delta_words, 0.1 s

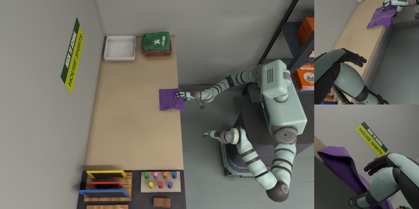R 130 1330 845, -85 53 -1, -53 -85 0, 60, tips 12 3 104, 18 75 106, 3 75 105. L 296 1201 492, 1 100 0, 87 -1 -49, 81, tips 13 10 103, 18 -89 104, 3 -90 105. Base. Camera 2129, -1 86 52, 100 1 0

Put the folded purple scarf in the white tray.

R left 1 up 5 away 1 tipaway 0 open 1t500500500i500500500m500500500 L right 0 close 1t500500500i500500501m500501500 B500500500
